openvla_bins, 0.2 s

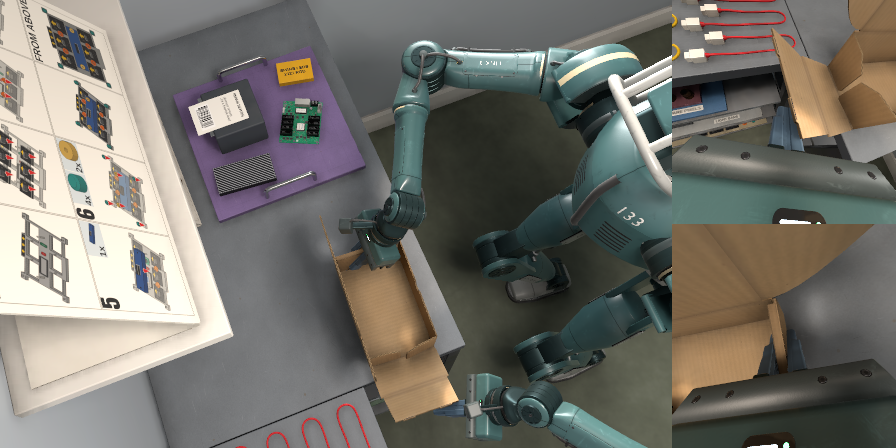R 38 76 1534, -42 48 77, -33 -87 36, 10. L 197 347 1399, -69 22 69, 8 -92 37, 0. Base. Camera 2301, -4 -37 -93

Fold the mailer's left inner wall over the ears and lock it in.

128 128 128 128 128 128 15 115 106 111 128 126 113 0 128 128 128
